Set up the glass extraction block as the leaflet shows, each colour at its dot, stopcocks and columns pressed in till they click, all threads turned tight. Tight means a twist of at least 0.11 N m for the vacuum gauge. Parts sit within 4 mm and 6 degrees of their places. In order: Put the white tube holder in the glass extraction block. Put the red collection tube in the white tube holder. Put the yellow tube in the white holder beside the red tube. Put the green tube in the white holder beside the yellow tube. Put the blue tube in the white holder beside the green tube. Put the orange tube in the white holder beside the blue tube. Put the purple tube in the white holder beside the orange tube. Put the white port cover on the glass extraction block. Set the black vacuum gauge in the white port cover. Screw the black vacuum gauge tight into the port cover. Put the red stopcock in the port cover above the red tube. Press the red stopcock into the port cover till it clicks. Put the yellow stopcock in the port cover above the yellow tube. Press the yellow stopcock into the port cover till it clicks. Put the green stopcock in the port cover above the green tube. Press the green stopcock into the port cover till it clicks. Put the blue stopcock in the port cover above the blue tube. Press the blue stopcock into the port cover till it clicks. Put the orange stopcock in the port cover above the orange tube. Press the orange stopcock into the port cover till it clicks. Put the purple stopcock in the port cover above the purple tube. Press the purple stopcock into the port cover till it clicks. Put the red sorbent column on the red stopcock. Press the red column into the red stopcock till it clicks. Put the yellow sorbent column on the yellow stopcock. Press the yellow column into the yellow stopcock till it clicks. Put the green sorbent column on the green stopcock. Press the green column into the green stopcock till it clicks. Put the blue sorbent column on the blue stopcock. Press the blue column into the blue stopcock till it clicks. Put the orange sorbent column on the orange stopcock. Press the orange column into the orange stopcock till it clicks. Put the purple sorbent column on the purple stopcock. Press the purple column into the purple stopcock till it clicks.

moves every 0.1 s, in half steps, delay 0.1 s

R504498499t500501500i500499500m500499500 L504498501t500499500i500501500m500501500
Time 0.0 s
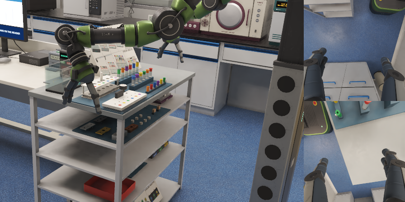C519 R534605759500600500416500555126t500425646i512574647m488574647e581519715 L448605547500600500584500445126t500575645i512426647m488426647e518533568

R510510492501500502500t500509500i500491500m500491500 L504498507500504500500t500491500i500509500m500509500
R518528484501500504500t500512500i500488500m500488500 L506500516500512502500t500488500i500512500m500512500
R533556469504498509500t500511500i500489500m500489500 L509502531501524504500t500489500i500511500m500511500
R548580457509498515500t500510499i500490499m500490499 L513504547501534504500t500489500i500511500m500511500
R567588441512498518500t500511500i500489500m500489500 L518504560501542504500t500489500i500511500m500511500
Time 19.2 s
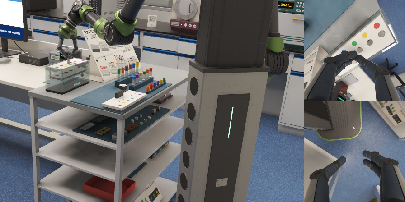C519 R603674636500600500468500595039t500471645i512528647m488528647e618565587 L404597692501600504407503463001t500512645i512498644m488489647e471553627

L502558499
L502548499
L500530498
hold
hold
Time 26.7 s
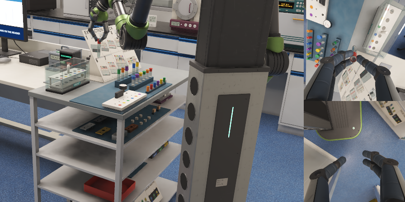C519 R603674636500600500468500595039t500471645i512528647m488528647e618565587 L437574702501600500402501518005t500512645i512489647m488491646e485558628

L381504418
L382506419500498502500
L382512419
L384516419500498500500
L390524422500498500500
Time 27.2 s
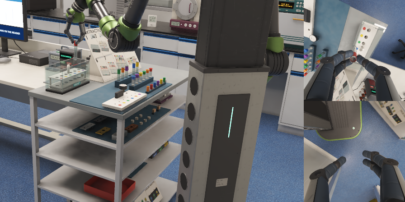C519 R603674636500600500468500595039t500471645i512528647m488528647e618565587 L411576685500600500402500517005t500512645i512489647m488491646e476559621

L398532429
L425546448500498502500
L455554468
L481560485
L496558493
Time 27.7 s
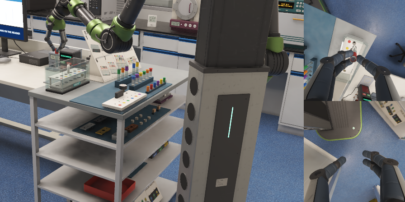C519 R603674636500600500468500595039t500471645i512528647m488528647e618565587 L393585673501600500401501516005t500512645i512489647m488491646e470559615

L503542497
hold
hold
hold
hold
hold
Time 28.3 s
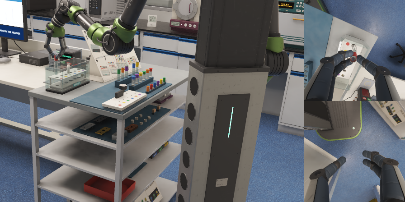C519 R603674636500600500468500595039t500471645i512528647m488528647e618565587 L393592672500600500401500516005t500512645i512489647m488491646e471560613

hold
hold
L504496499
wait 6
L500510500497500495500
L500524500496500493500
L500534500496500493500
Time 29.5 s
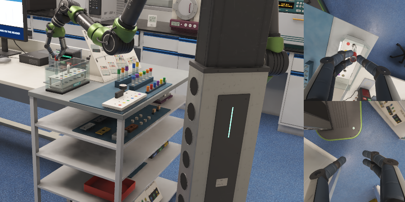C519 R603674636500600500468500595039t500471645i512528647m488528647e618565587 L394593673501600499401502516005t500512645i512489647m488491646e471560613

L500538498
L502546499
L503554497
L502558499
L502554499
